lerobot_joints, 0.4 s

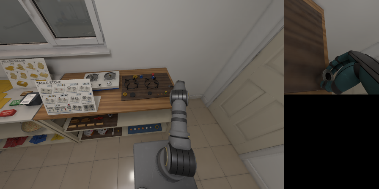R joints 13 67 -19 58 15 20 8, 639 -259 48, 0 0 -100, 81 -59 0, 24, tips 13 20 104, 20 57 105, 5 57 105. Torso joints 585. Base. Head -6 49. Camera 18 150 755, 66 -7 -75, -10 -100 0
{"j1.pos": 13.2, "j2.pos": 67.3, "j3.pos": -19.0, "j4.pos": 58.4, "j5.pos": 15.3, "j6.pos": 20.3, "j7.pos": 8.5, "grip.pos": 30, "thumb_x.pos": 13.4, "thumb_y.pos": 19.9, "thumb_z.pos": 104.4, "index_x.pos": 19.6, "index_y.pos": 56.7, "index_z.pos": 105.1, "middle_x.pos": 5.4, "middle_y.pos": 56.9, "middle_z.pos": 105.5, "t1.pos": 584.9, "forward.pos": 0.0, "left.pos": 0.0, "turn_left.pos": 0.0, "pan.pos": -5.7, "tilt.pos": 48.8}

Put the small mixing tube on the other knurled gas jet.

{"j1.pos": 11.2, "j2.pos": 59.2, "j3.pos": -20.7, "j4.pos": 61.3, "j5.pos": 14.2, "j6.pos": 25.9, "j7.pos": 9.0, "grip.pos": 12, "thumb_x.pos": 15.3, "thumb_y.pos": 44.4, "thumb_z.pos": 96.2, "index_x.pos": 17.9, "index_y.pos": 43.8, "index_z.pos": 101.4, "middle_x.pos": 5.0, "middle_y.pos": 44.4, "middle_z.pos": 101.0, "t1.pos": 585.0, "forward.pos": 0.0, "left.pos": -0.1, "turn_left.pos": 0.0, "pan.pos": -5.7, "tilt.pos": 48.7}
